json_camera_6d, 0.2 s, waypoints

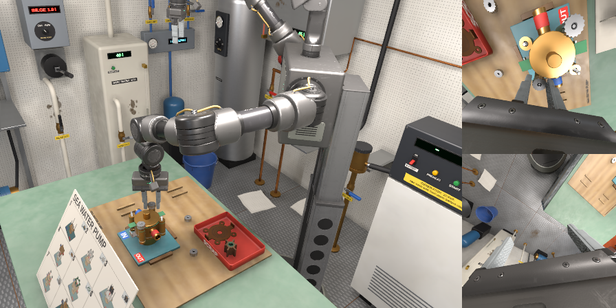R -221 -490 1522, -7 86 51, -9 50 -86, 110. L -265 169 1213, -7 86 51, -99 -1 -12, 30. Base. Camera 909, 7 -86 -51
{"right": {"position": [-0.221, -0.490, 1.522], "rotation": [0.994, 0.103, -0.045, -0.090, 0.501, -0.861], "gripper": 0.110}, "left": {"position": [-0.265, 0.169, 1.213], "rotation": [0.097, 0.511, -0.854, -0.993, -0.009, -0.118], "gripper": 0.030}, "base": [0.000, 0.000, 0.000]}

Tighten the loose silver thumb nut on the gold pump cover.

{"right": {"position": [-0.221, -0.490, 1.522], "rotation": [0.994, 0.103, -0.044, -0.090, 0.501, -0.861], "gripper": 0.110}, "left": {"position": [-0.265, 0.169, 1.212], "rotation": [0.608, 0.437, -0.663, -0.791, 0.263, -0.552], "gripper": 0.030}, "base": [0.000, 0.000, 0.000]}
